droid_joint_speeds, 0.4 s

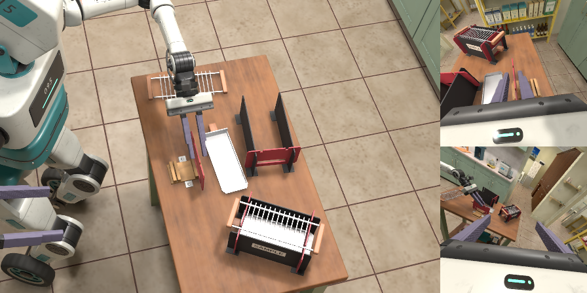R joints -2 77 77 114 -64 93 -18, 337 -390 1267, 81 47 -35, 58 -75 32, 128. L joints 83 45 -83 103 -91 38 -4, 561 16 960, 40 -72 -57, -87 -49 0, 25. Torso joints 298. Camera 757 -873 2529, -8 51 -86, 97 25 6

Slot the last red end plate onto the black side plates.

[0.00, 0.00, 0.00, 0.00, 0.00, 0.00, 0.00, 0.00, -0.06, -0.06, -0.03, -0.05, -0.08, -0.07, 0.02, 0.81, 0.000]
